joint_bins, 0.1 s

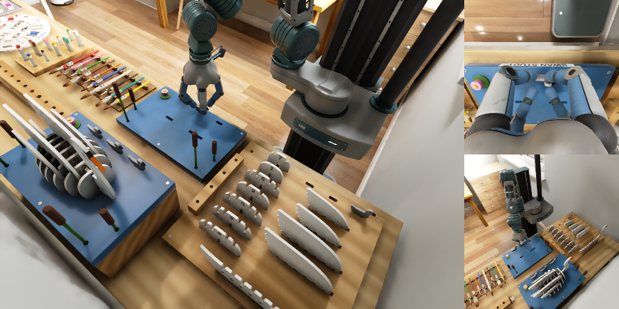R joints 91 -64 7 125 1 48 -74, 324 -312 923, -1 -1 -100, 71 71 -1, 30, tips 0 -25 157, 25 0 157, 0 24 157, -25 0 157. Torso joints 583. Base. Camera 802 110 1491, -52 -31 -80, -59 81 7

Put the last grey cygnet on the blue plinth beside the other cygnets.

125 124 121 132 128 132 135 48 128 128 128 128 128 128 128 128 128 128 128 128 128 128 128 128
